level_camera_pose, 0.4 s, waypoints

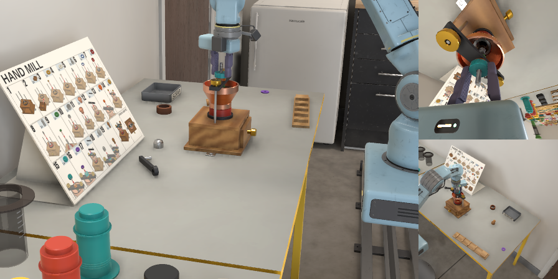R 49 359 1461, 0 100 0, 78 0 -63, 31. Base. Camera 1312, 1 35 94, 100 -2 0
R512590615500600500578500437031 B500500500

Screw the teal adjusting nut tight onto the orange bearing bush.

R509590614501600500505500400024
